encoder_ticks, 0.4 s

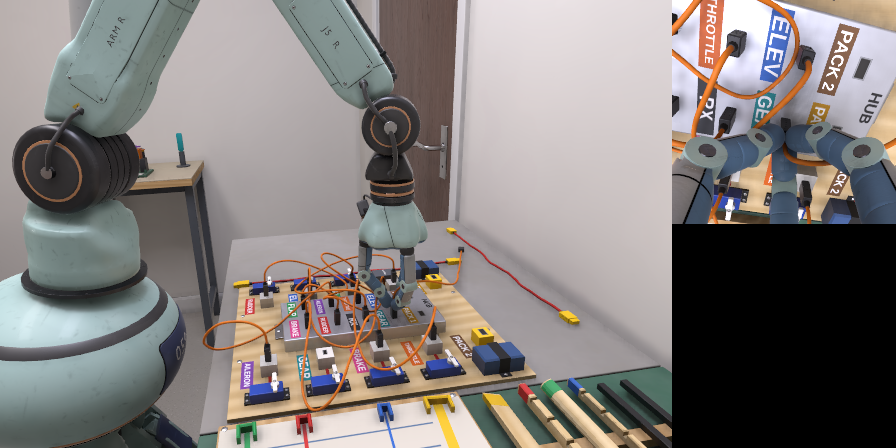R joints 15 21 118 4 33 0, 396 -108 57, 1 -1 -100, 96 -29 2, 2, tips 0 -8 147, 7 6 146, -7 5 146. Torso joints 270. Base. Camera 227 -671 367, 15 94 -31, 99 -17 -4
2214,2283,3392,2089,2419,2042,2,0,-8,147,7,6,146,-7,5,146,270,0,0,2048

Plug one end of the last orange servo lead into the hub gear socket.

2215,2287,3395,2094,2419,2037,0,0,-8,146,7,1,146,-7,4,148,269,0,0,2048
